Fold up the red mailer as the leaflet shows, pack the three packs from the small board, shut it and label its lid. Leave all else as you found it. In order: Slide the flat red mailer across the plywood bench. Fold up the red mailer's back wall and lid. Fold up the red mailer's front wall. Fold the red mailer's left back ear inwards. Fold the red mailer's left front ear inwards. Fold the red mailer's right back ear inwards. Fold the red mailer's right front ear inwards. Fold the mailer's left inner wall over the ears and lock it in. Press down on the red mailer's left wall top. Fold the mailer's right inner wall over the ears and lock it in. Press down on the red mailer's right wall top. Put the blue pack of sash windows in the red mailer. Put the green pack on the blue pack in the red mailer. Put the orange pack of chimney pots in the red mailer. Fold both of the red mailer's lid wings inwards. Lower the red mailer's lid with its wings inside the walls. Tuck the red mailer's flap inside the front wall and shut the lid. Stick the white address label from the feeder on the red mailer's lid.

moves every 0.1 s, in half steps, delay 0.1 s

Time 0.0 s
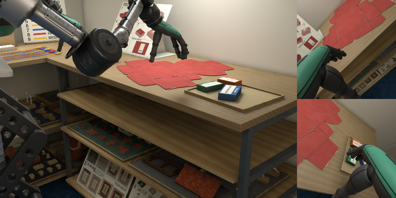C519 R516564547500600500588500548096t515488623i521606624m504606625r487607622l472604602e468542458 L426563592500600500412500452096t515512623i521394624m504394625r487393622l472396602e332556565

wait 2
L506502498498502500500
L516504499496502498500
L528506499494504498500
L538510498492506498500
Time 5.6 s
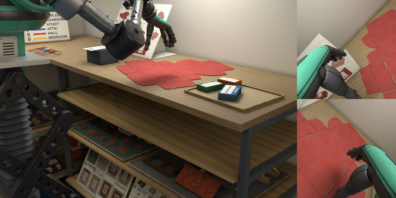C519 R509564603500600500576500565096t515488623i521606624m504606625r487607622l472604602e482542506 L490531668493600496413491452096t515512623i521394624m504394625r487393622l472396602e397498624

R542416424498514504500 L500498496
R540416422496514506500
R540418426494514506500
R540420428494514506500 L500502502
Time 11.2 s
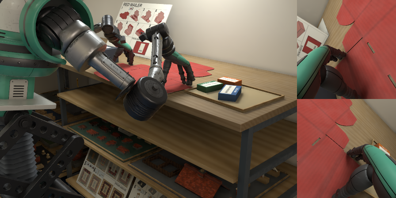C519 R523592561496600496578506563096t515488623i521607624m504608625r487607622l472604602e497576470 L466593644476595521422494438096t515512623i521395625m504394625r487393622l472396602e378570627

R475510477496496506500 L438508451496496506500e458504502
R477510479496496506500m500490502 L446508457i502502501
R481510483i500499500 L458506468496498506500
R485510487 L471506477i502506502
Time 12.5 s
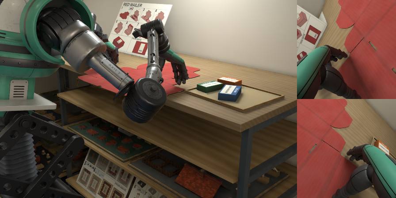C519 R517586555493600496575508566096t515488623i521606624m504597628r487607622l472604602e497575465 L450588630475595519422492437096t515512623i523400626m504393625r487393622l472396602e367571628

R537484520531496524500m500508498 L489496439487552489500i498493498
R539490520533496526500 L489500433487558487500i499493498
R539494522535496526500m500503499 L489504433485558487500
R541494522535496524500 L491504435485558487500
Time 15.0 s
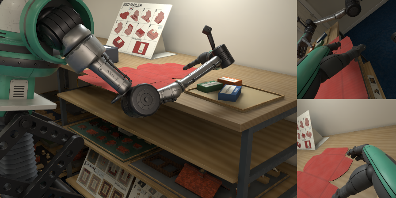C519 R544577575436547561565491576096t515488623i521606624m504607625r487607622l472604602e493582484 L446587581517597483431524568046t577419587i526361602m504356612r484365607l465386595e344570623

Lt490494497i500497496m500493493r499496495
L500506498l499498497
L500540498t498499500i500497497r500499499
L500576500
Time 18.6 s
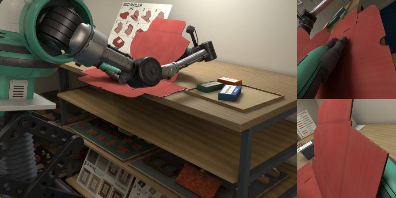C519 R519580608416547527525490596096t508491623i521606624m504607625r487607622l472604602e495570515 L472608587529595491414530540033t556396575i526354593m505343598r482353595l460379587e357591607

R451480488498482500500t512496499 Li500504505m497508508r499503503
R451494484498484500500t512495499 L496526502503498516500i501503504m497508508
R469500488498490502500t511496499 Lm497509508r499504504
R488500495t511498500 Li501505506m497508508r499506506l499499497
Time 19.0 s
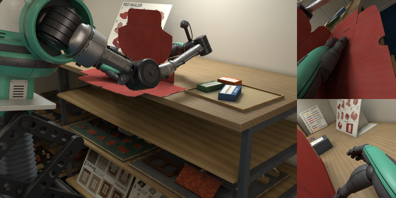C519 R510576605414548516513490599096t512488622i521606624m504607625r487607622l472604602e494572514 L472609587529595489413531539033t556396575i526354593m505343598r482353594l460378587e357591607

Lm497507506l499499497
Li501506507m497507506l500499497
Rt504498499 Li501506508m497508508r500508509l500499496
R498502500 Lm497509509
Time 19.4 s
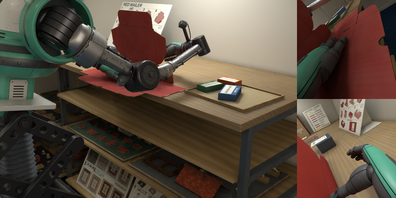C519 R508576605413548514511491599096t520487623i521606624m504607625r487607622l472604602e493572514 L472609587528595490413530539033t556396575i526353592m504343596r482353594l460378586e357591607

R483508489498500498500t501498499e499516478 L492524500i501508509m498509510r500509510l500499496
R467516478498498494500e494530462 L488524495i501510511m498510511l500501501
R461524472498498494500t499499500 L488524495m498510512r500509510l500501503
R463530472500498496500t497500500 L486526495m499510512r500507509
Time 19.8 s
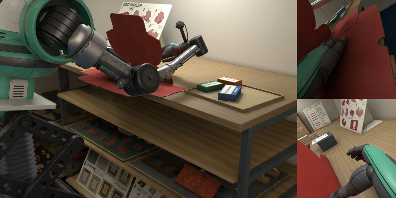C519 R505578602414550513510491599096t522486622i521606624m504607625r487607622l472604602e493575510 L471609586528595489413530539033t556396575i526354593m503344596r481353594l460377582e357591606

R467532472500500496500 L486526495i503510511m500511512r501508509l500501502
R471530475500502496500t496501500 L486526495i503511512m501511513r502510511l500499500
R481520483t496501500 Li504512512r503509510
R488516493500500498500t494499499 Li503511512m501511513r502510511
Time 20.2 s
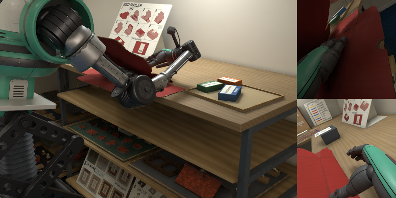C519 R498583596416553513509491599096t522488623i521606624m504607625r487607622l472604602e489582502 L470608585528595489413530538032t556396575i526355594m503344598r481354595l460377585e356591606

Rt493497499 Li503511511m500511512l500501500
Rt492497498 Lm500512513
Rt491497498 Lm500513513
Rt491498499 Li502511511m500513514r501508508
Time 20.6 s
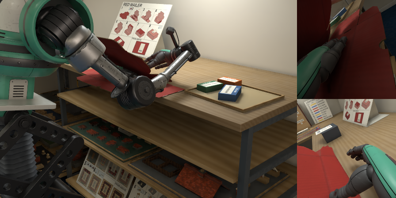C519 R498583596416553511508493599096t522490623i521606624m504607625r487607622l472604602e489582502 L470608585530595489413532538031t556396575i527356596m504345600r483355597l460378585e355591606

Rt494498500
R494514500t493500500 Lm500514514l500499500
Rt491501500 Lm500512512r500509508
Rt490501500
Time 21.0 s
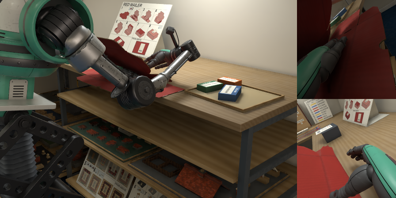C519 R498583595416553511508493599096t522490623i521606624m504607625r487607622l472604602e490582502 L470608585530595489413532538031t556396575i527356597m504345601r483355598l460377585e355591606

Rt490502500 Li501511510m500512512r500508508
Rt489503500 Lm500513513r500509509l500499499
Rt489503500 Lr500508508
R506510510504504502500t489504500
R533498530504504506500t488504500
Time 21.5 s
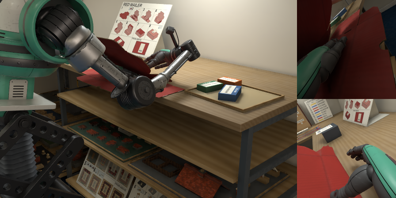C519 R498583595416553510508493599096t520491623i521606624m504607625r487607622l472604602e490582502 L470608585530595489413532538030t556396575i527357597m504346601r482356598l460376584e355591606

R560490545506506508500t487505500 Ll500500499
R580498546506512506500t484505500 Lr501507508
R589514530504520504500t482505500
R590508504504526502500t498498500 Li502511511r501507508l500499499
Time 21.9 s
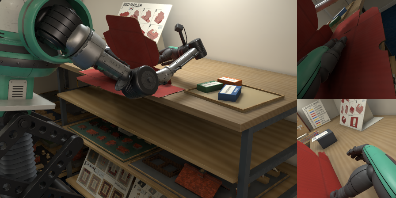C519 R507581602414549514512493599096t514492623i521606624m504607625r487607622l472604602e493575510 L470608585529595489413531537030t556396575i526357597m504346601r482356598l460377586e355591606

R591498478504530500500t505496501 Lm500514513r500506507
R592490460502532500500 L492528498r500508508
R585488446500532500500t504498500 L492522500i501510510r501510509l499499498
R571488431500530500500 L492512500i501510510m500514513r500507506
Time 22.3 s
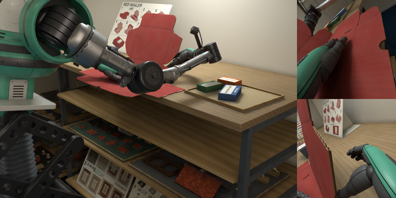C519 R526580599418547532532492594096t513489623i521606624m504607625r487607622l472604602e497572507 L470608585530595489413531538030t556396575i527357597m504346602r482356599l460377585e355591606

R558488421500526500500 L492502500i501509509r501507506
R548488412500524500500t500499500 L492492500r500504504l500499499
R534490410498520496500m500499500r500499500 L494484500i501508507m501511510r500504503
R514494411495512486500 L496480500i501503503m501508507r500502502
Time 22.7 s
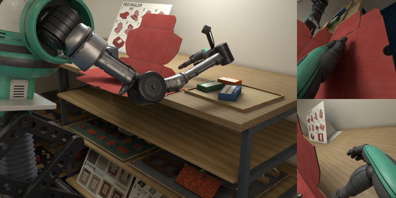C519 R540578584426547548550491586096t515488623i521606624m504607625r487607622l472604602e497577493 L470605585526596490412528538025t556396575i527362603m504351607r483361603l460378586e357590607

R488500415489502473500t500502501i500498501m500498500r500498500l500499501 L496480500i500500499m501507505r500495495l500498498
R462506418484494463500e482510409 L498482500i499495496m500501500r500493493
R446508419482486455500t500503501i500497501m500497500r500498500l500498501 L498484500i499493493m500493494r500494494
R440510419480484453500 L498486498i499493493m500488490
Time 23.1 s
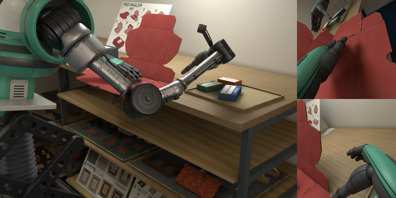C519 R539578565438563547552488584096t515489623i521604625m504605625r488605622l472603603e494581475 L469601586523597491411524539020t556396575i528364604m505359613r483358600l460376585e360589609

R438512419478484453500t500502501i500498501r500497500l500499501 L500486498m500491491
R438514419478484453500t500502500m500498500r500498500l500499501 L500486500i500498497m500495495
R447512431480484459500 L500490500
R470506462489490477500i500499500
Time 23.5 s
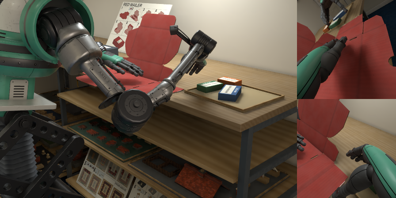C519 R527581547462587531538485591095t515492624i521602625m504602625r488602622l472602604e487580455 L469598585522597491411524539029t556396575i527357598m505348603r483355597l460376585e361589610

L500500500
hold
L500500500
hold
